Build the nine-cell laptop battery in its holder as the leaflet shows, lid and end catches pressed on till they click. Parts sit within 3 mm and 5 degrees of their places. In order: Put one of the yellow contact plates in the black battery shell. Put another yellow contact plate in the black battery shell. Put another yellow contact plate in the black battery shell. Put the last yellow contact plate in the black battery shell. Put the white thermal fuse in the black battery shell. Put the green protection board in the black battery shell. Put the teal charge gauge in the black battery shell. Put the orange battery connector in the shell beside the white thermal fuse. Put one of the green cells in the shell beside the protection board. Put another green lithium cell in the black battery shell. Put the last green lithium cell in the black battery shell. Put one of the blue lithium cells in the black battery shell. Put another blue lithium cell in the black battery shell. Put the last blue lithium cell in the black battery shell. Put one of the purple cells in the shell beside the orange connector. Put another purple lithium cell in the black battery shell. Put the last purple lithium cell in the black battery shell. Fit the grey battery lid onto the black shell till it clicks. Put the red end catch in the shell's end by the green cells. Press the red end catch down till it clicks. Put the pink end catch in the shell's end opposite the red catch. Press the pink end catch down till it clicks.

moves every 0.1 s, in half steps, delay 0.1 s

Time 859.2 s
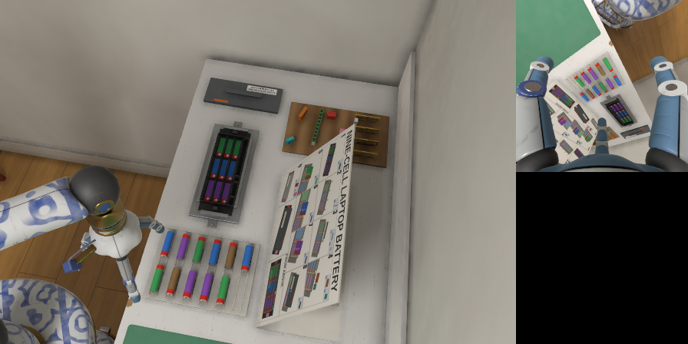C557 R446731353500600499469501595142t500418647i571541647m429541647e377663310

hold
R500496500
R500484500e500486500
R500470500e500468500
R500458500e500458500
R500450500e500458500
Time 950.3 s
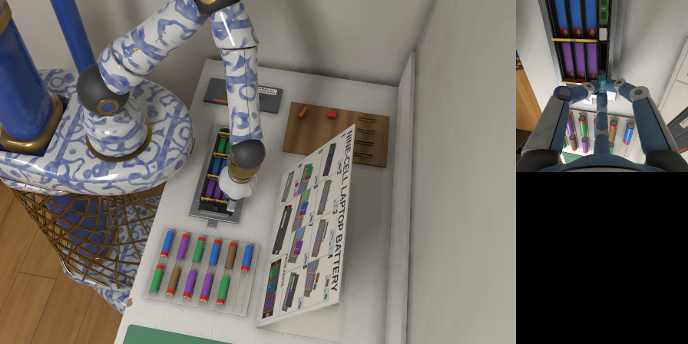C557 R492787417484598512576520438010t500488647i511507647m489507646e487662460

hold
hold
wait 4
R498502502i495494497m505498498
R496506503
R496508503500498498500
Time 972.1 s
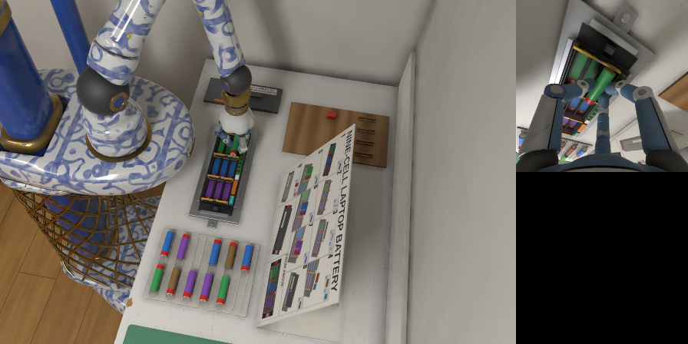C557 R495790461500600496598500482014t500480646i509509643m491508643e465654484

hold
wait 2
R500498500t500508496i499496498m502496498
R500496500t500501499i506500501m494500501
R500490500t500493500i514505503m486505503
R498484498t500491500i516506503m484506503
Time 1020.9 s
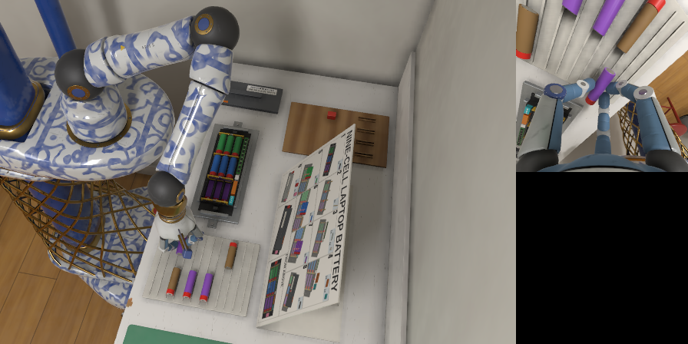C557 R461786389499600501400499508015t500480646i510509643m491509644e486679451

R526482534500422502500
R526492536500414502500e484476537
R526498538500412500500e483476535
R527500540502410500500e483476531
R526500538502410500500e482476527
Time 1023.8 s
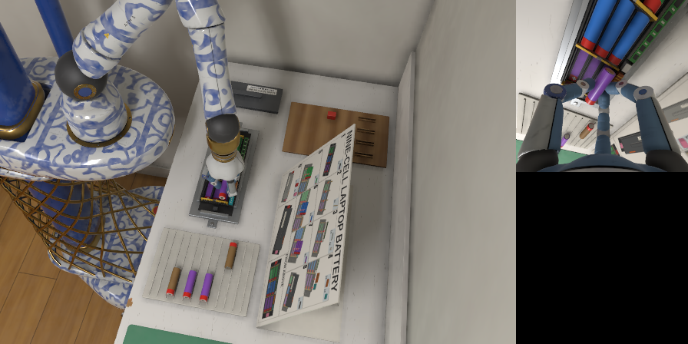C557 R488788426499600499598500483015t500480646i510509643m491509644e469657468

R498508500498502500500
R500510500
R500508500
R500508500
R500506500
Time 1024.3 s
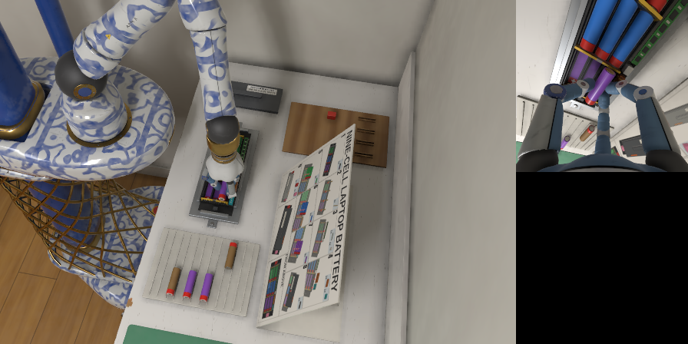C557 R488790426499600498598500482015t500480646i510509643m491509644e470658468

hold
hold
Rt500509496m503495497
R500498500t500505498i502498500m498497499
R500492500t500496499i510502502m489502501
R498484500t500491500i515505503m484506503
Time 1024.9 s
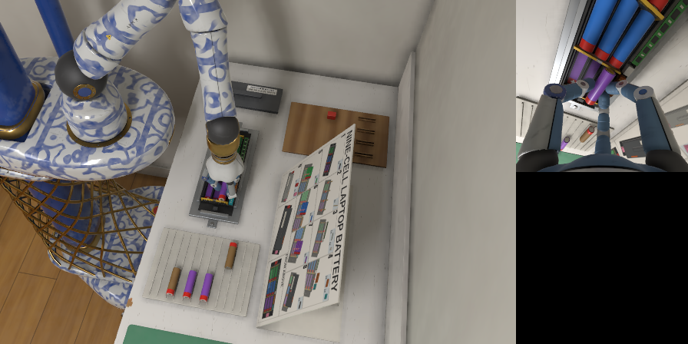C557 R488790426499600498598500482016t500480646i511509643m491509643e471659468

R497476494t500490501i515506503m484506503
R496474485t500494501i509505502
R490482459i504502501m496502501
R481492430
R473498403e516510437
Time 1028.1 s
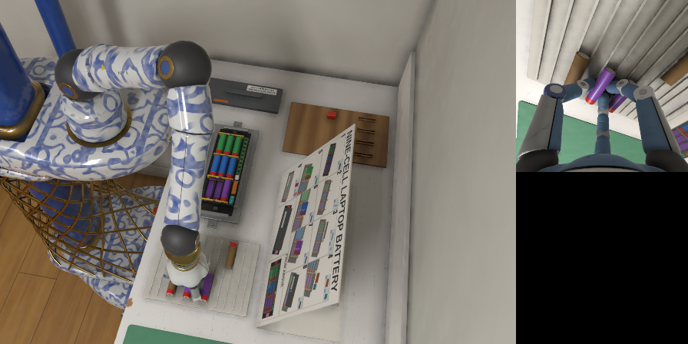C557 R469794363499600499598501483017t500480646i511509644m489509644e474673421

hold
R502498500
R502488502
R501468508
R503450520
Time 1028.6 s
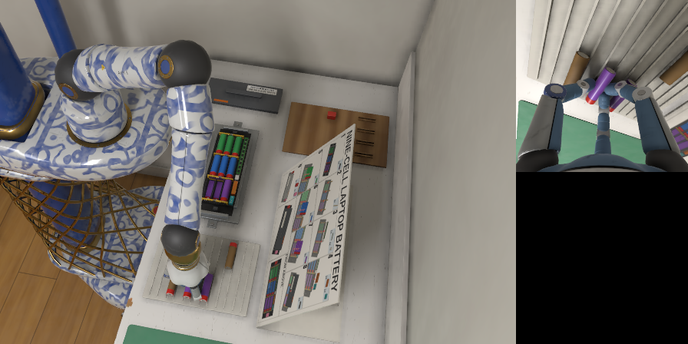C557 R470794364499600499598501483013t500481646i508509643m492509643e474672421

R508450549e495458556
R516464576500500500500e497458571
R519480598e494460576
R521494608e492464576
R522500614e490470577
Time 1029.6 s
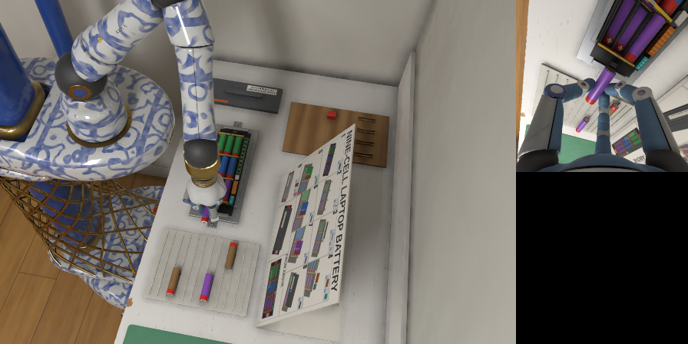C557 R479784410500600498598500482013t500481646i508509643m492509643e467654457

R516516576e496502541
R509516547
R505510521
R501506506
hold
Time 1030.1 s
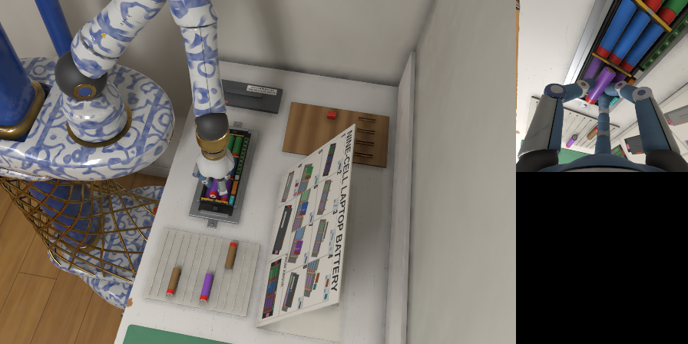C557 R482787427500600498598500482013t500481646i508509643m492509643e467654467

hold
hold
hold
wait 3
R500502500
R500504500500500502500
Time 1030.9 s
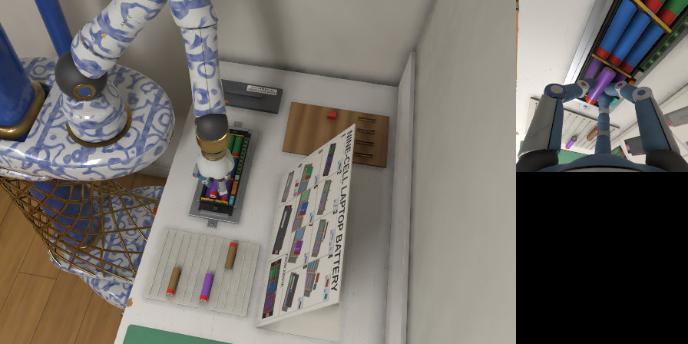C557 R482788427500600499598500483013t500481646i508509643m492509643e467655466

R500506502
R502508502
R502508500
R500508500
R500506500
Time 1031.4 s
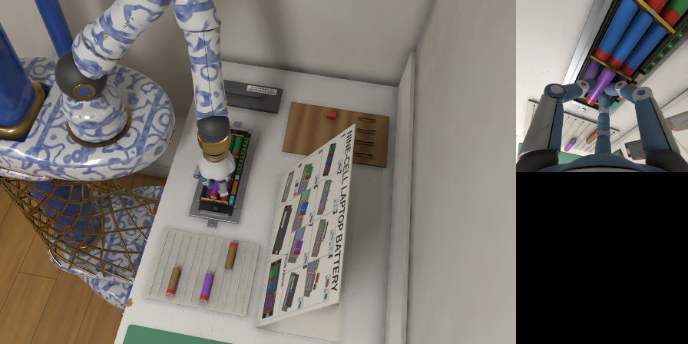C557 R482790427499600499598501483013t500481646i508509643m492509643e468656466

hold
hold
R498500500
hold
hold
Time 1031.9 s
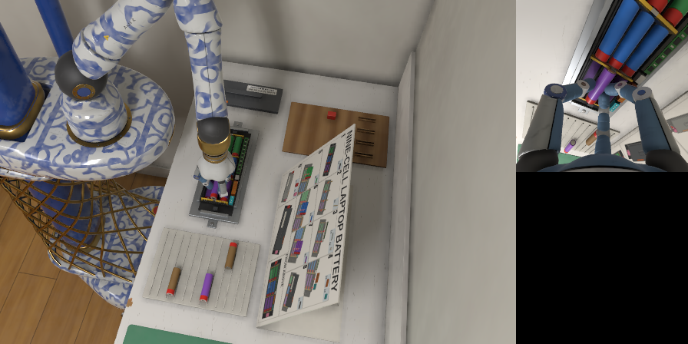C557 R482791427499600499598501483013t500481646i508509643m492509643e469657466

Rt500509496i498495498m502495498
R500496500t500501499i506500501m494500501
R500490500t500492500i515505503m485505503
R500486498t500490500i517506503m483506503
R499478494500500502500t500491501i513505502m487506502
R500472486
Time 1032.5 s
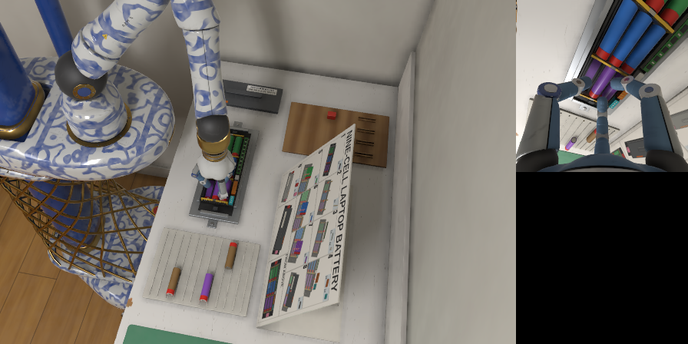C557 R482788427499600499598501482037t500472646i522513646m478513646e468656466

R499480458
R497492428m499500500e514508461
R497498401500500498500e524518444
R495500387
R496500381
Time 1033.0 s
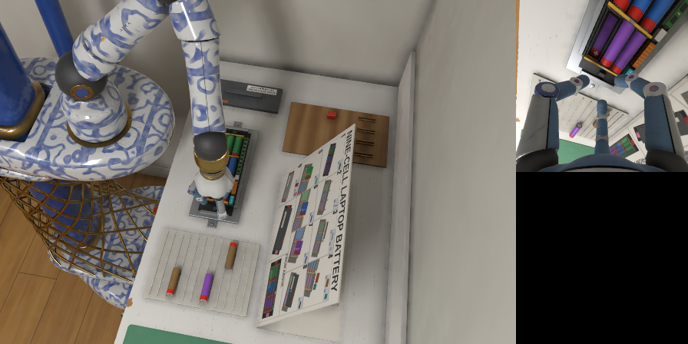C557 R482785410499600499598501482044t500470647i526515646m474515646e469656459

R495500379
R496500381e521534428
R496502381e519540428
R494508386e513542425
R494514396498500498500e507542428
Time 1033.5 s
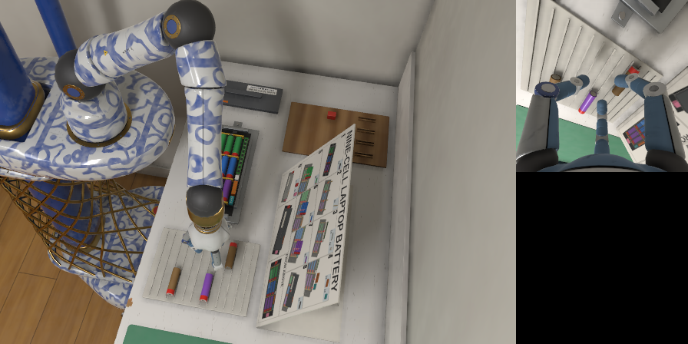C557 R480785377498600500598502483044t500470647i526515646m474515646e475665438

R496516422e505536443
R499516452
R503510477
R501506494
R500502500
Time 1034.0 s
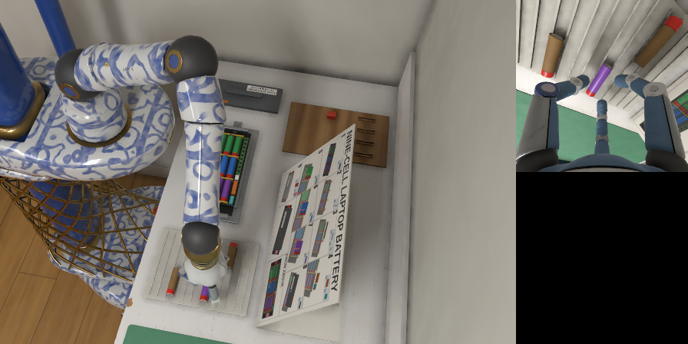C557 R480789362499600499598501483044t500470647i526515646m474515646e477674425

hold
hold
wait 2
R500506498t500506500i496498500m504498500
R498514498t500511500i491495500m509495500
R498520498t500512500i490495500m510494500
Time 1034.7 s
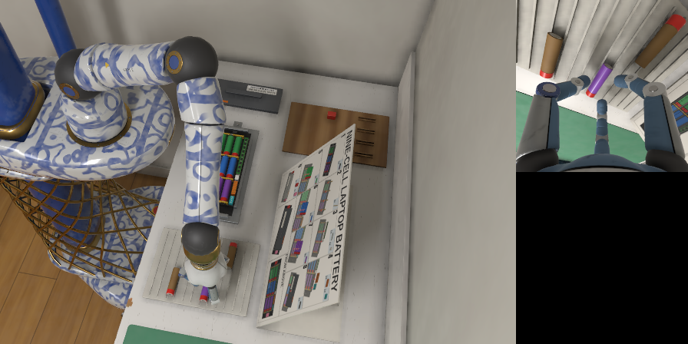C557 R480790362499600499598501483039t500473647i524514646m476514646e477674425

R498522498t500505500i491495500m509495500
R500518500t500504500i496498500m504497500
R502512500t500502499i499499499m501499499
Rt500507497i496496497m505496497
R500504500t500510496i493494496m508494496
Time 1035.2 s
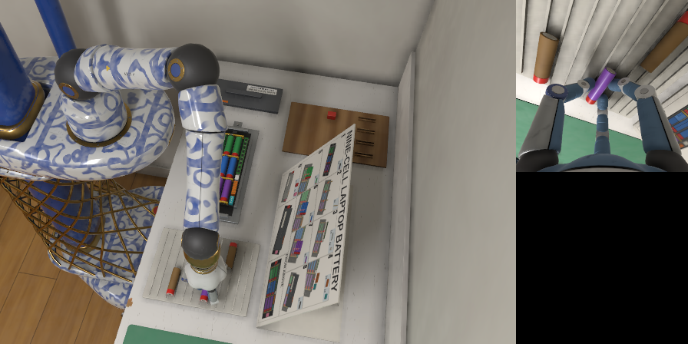C557 R479795361499600499598501483022t500480647i515511646m485510646e477677423

Rt500511496i492494496m508494496
Rt500511495i492493495m508493495
Rt500512495m507492495
hold
Rt500511495i496492497m505492496
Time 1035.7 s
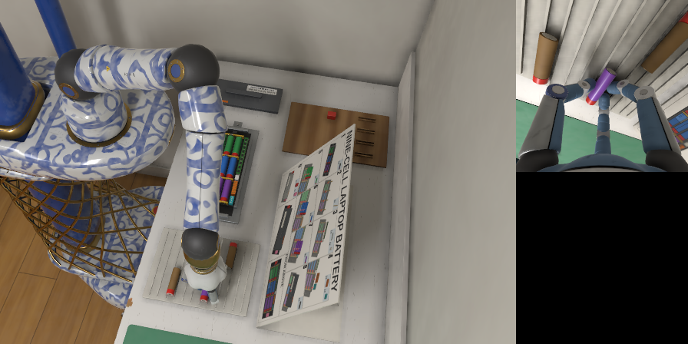C557 R479795362499600499598501483016t500481647i511510644m490510644e477677422

Ri495493497m506493496
hold
R500494500
R500484502
R499466508
R499450520
R498452549e490454552
R497464582e488452569
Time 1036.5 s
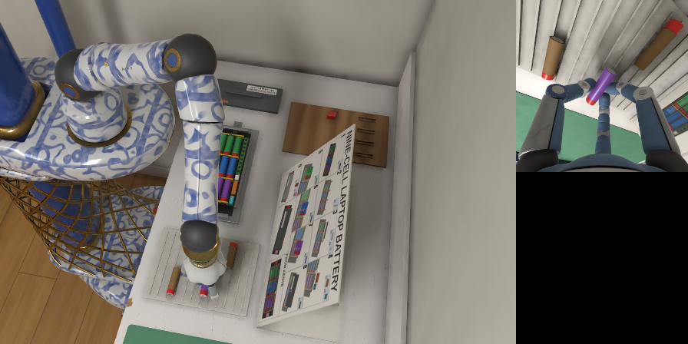C557 R479788364499600499598500483015t500481647i510510644m491510643e476672426

R498480604e485452575
R496492614e483456573
R496500618e481460572
R497500620e479464570
R494502618e474468569
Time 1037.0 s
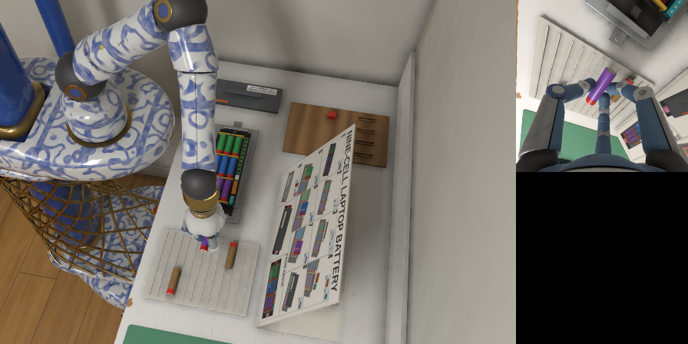C557 R478783391500600498598500483015t500481647i509510644m491510643e471659445

R494504618e472472567
R496510614e475480561
R496514606e482486551
R496516578e489494534
R498516551e497500519
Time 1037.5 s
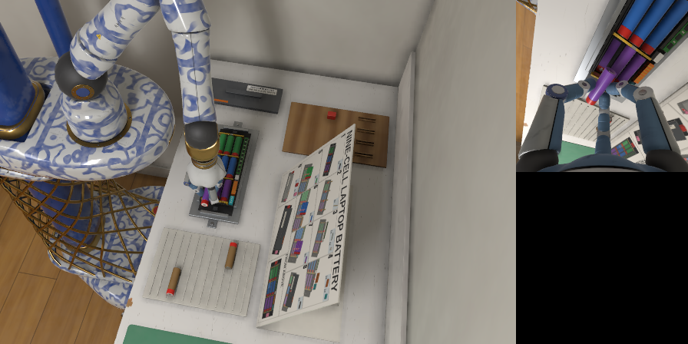C557 R477785422499600498598500483015t500481647i509510644m491510643e464652463

R499510522e503504506
R501504506
R500502500
hold
hold
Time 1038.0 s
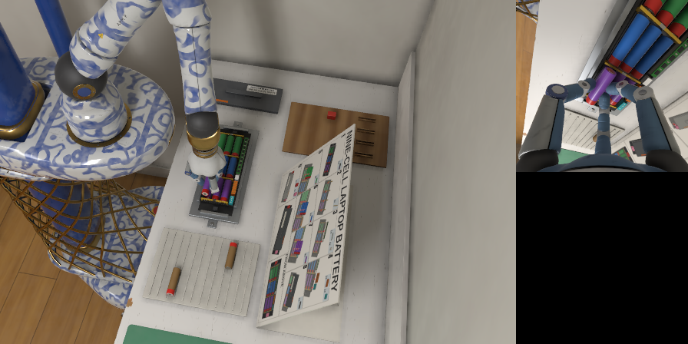C557 R477787428499600498598500483015t500481647i509510644m491510643e464652465

hold
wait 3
R500502500
R500506498
R498510498500502498500
R498510498
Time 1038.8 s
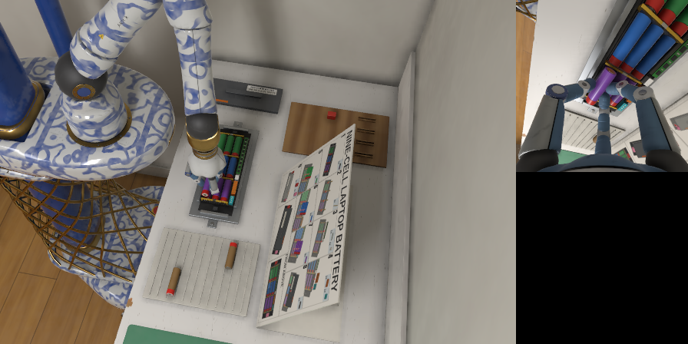C557 R477788428500600498598500482015t500481647i509510644m491510643e465653465

R498510498
R500510498
R500508500
hold
hold
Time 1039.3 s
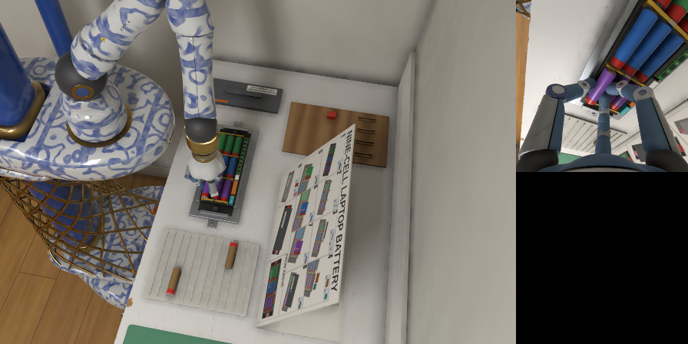C557 R476791428500600498598500482015t500481647i509510643m491510643e467654462

hold
Rt500510496i497495498m503495498
R500498500t500502498i504499501m496499501
R500496500t500493499i513504502m487504502
R500492500t500489500i516506503m484506503
R500482500t500490500i516505502m485505502
R500474500t500495501i512505502m489504502
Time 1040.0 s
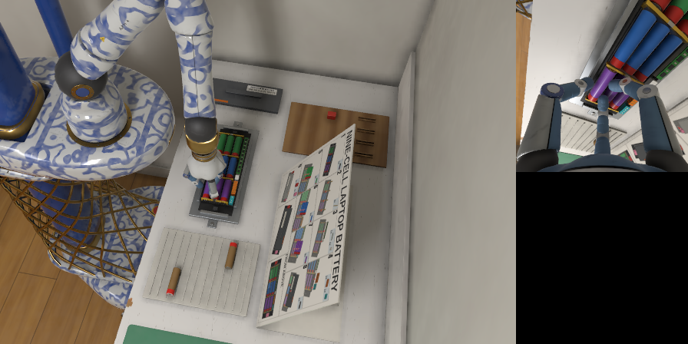C557 R476790428500600498598500482030t500475646i518512645m482512645e466653462

R500472500t500499500i505502501m496501501
R500472500i499500500
R500480500m501499500
R500490500
hold
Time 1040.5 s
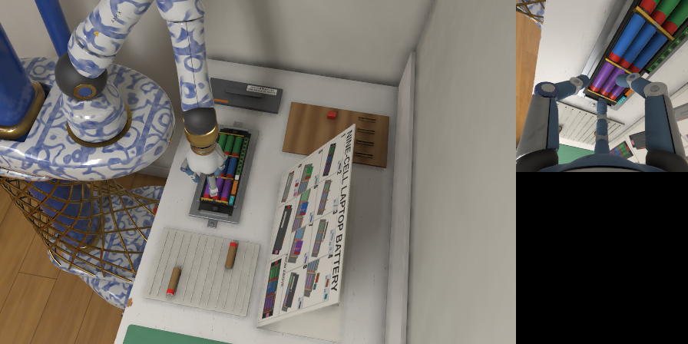C557 R476783428500600498598499482046t500470647i527516647m473515647e461649466

hold
hold
hold
Rt500492502i506503502m494504502
Rt500476505i521512505m480512504
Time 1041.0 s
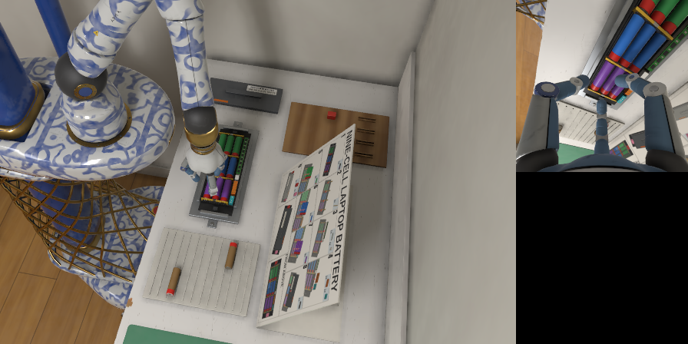C557 R476783428500600498598499482045t500470647i526515647m473515647e460649466

Rt500462503i535520502m465520502
Rt500459498i537521498m463521498
Ri525515495m475515495
Rt500485496
hold
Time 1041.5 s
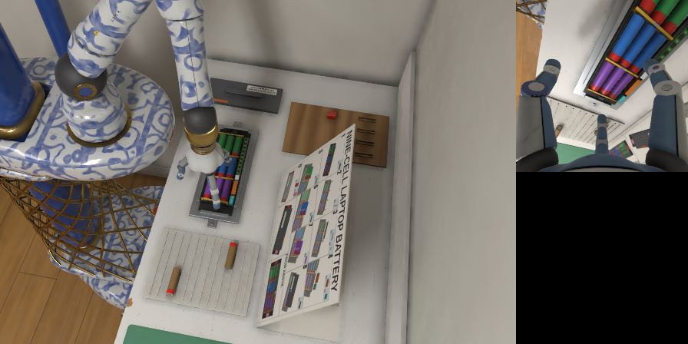C557 R476783428500600498598499482138t500423649i567538649m433538649e460649466

hold
R501498506500502500500t500506500i498499500m502499500
R502498514500508500500t500513500i493495500m507496500
R507500529500518500500t500512500i490494500m510494500
R511500547500526500500t500509500i491494500m510494500e493506546
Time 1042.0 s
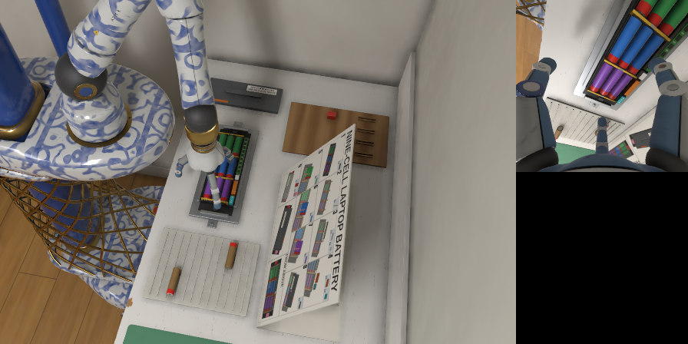C557 R477783429500600498598499479138t500424647i567539647m433539647e460649467

R513500559500532500500t500506500i491495500m510494500e489508556
R514500565500534500500t500505500i490495500m510494500e485508559
R516500566502536500500t500505500i490495500m510494500e483508557
R516500566502538500500t500506500i491494500m510494500e480510556
R516500566500538500500t500507500i491494500m510494500e476510556
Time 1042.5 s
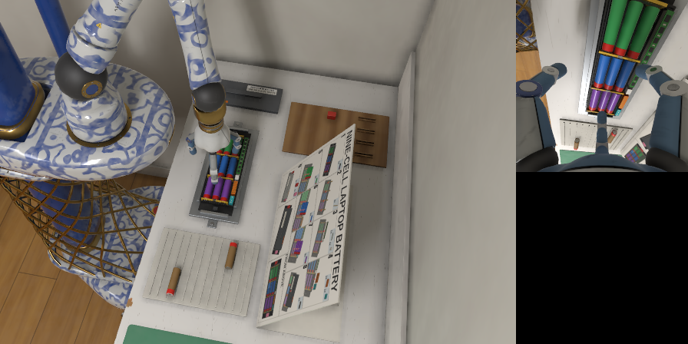C557 R481783445500600498587499452106t500437647i552530647m449529647e457651482

R514498567500536500500t500508500i490494500m510494500e474512555
R514498567502536500500t500508499i490494497m510494495e474512553
R516500566502536498500t500508499i490494493m510494491e474514551
R516500566502536500500t500508500i490494489m511494487
R516500564502538500500t500510498i489494489m510494491
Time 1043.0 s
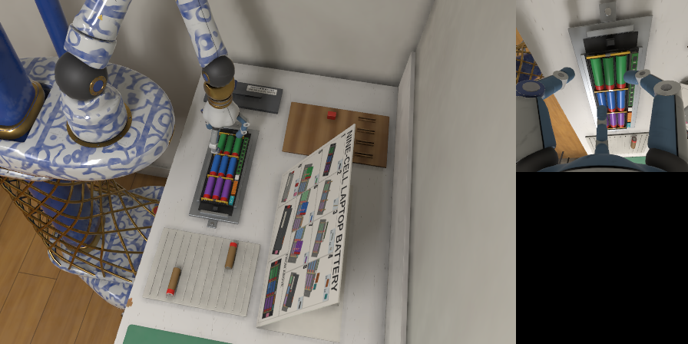C557 R485783463500600498565498424073t500449646i536521644m465520642e449655498

R514500565500538500500t500512493i490495493m505497495
R514500567500536500500t500512489i497498496m503498498
R516500566500536500500t500511489i498499499m503498499e471524545
R516498564502538500500t500510493i498499500e472526543
R514498565502538500500t500503501i496498499m503499499
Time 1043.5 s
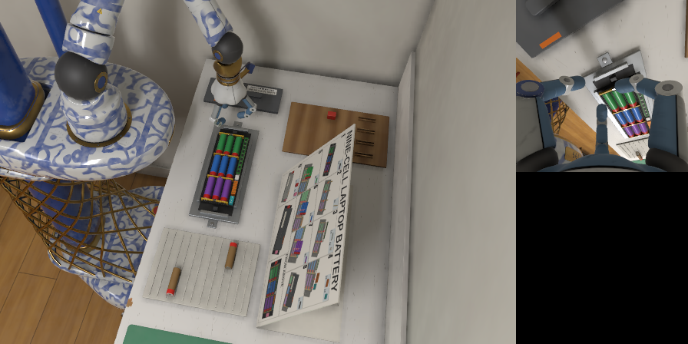C557 R490783481499600497536498407045t500467636i525514633m475514633e442661510

R514500565500536500500t500494504i499499500m501500500
R516504566500536500500t500498499
R516508564502536500500t500503496
R516518562502536500500
R515528558500534500500t500503499e495544531
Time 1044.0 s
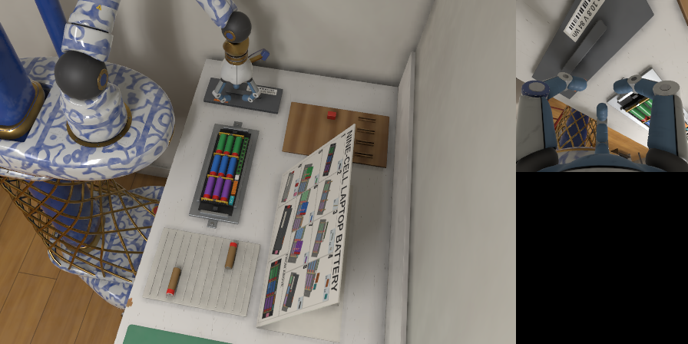C557 R494784499499600498501498400041t500469634i523513633m477513633e436668520

R511534545500524500500t500503500e498542527
R506532525502514500500t500502500e505530517
R502522512502508500500e505516507
R501512504
R500504500
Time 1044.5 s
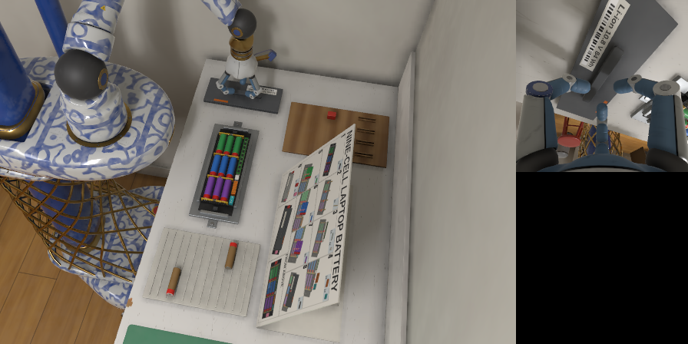C557 R496792509498600498481498402038t500473633i523513633m477514633e436678526

hold
hold
hold
hold
R506506499502500498500
R510512498
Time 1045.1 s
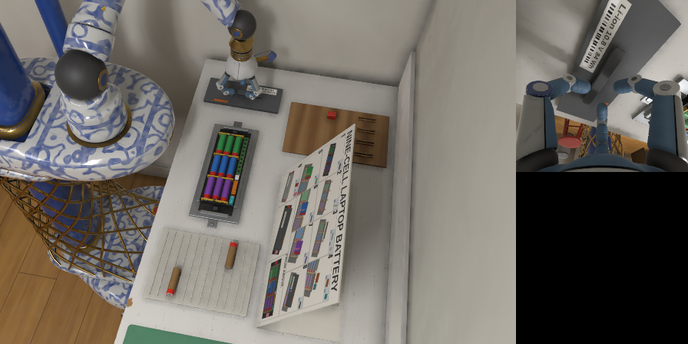C557 R497792509498600498481498402038t500473633i523513633m477514633e436678526

R508518499
R504522501
R500518500
R500510498
hold
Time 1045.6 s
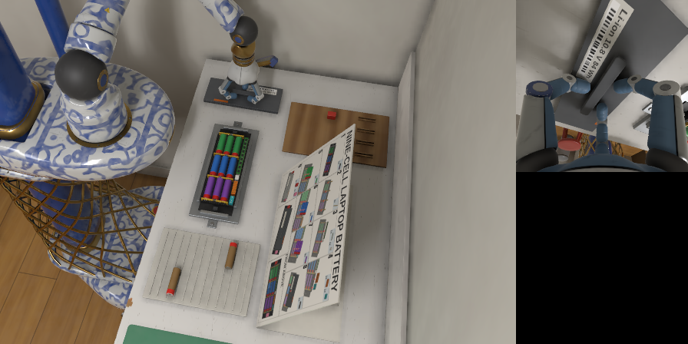C557 R498797509499600499481499402038t500473633i523513633m477514633e439681526

R500500500
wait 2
Rt500505500i495498500m505497500
Rt500511500i490495500m510494500
Rt500501499i498499499m502499499
Rt500502498i496497497m504498497
Rt500502497i496497496m504497496
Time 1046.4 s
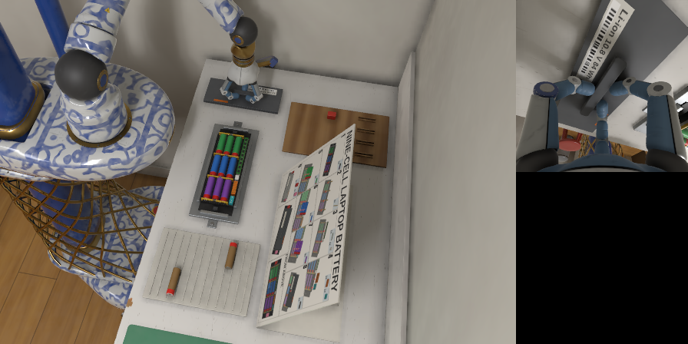C557 R498797509499600499481499402026t500478632i518510632m482510632e439681526

R500500500t500505498i494497497m505497497
hold
Ri497498499m503498499
Rt500504499m503497499
Ri498497500
Rt500505498
Ri498496499
hold
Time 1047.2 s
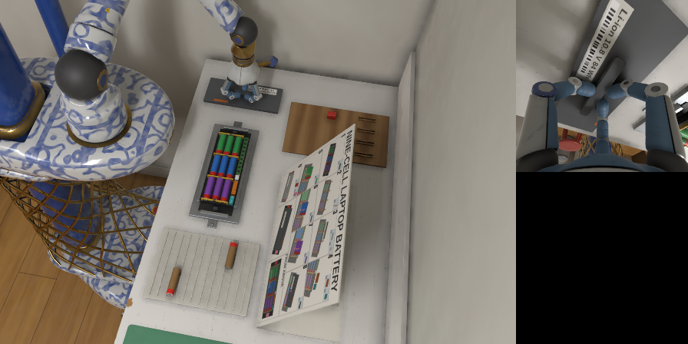C557 R498797509499600499481499402019t500481632i513509630m487509630e439681526

R500498500
R500490500
R499474496500498500500
R499454492500496500500
R500446474500482500500e489464483
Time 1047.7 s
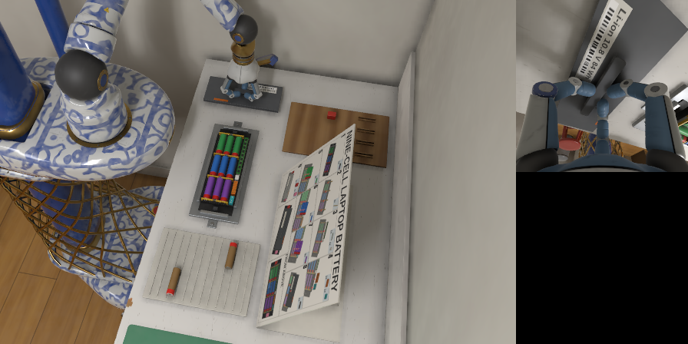C557 R498795509499600499482499402018t500481632i513509631m487509630e438679525

R500450445500462500500m502496498e502456473
R497466417500442500500e522452458
R498482397500426500500e542454445
R496494387500420500500e553460437
R496498383498416500500
